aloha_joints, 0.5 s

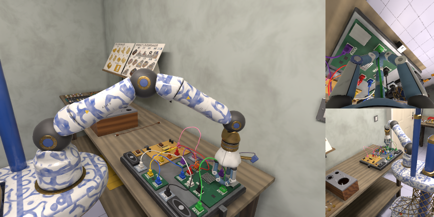R joints 24 55 -17 65 16 62 126, 562 -323 97, 1 0 -100, -98 -21 -1, 1, tips 0 -11 148, 6 3 145, -6 3 146. Torso joints 563. Base. Camera 17 -637 588, 57 75 -33, 80 -60 2
[0.418, 0.960, -0.300, 1.133, 0.286, 1.077, 2.202, 0.00, 0.000, -0.011, 0.148, 0.006, 0.003, 0.145, -0.006, 0.003, 0.146, 0.563, 0.000, 0.000, 0.000]

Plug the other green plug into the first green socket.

[0.418, 0.986, -0.301, 1.125, 0.290, 1.068, 2.211, 0.00, 0.000, -0.008, 0.147, 0.004, 0.002, 0.146, -0.001, 0.002, 0.144, 0.563, 0.000, 0.000, 0.000]
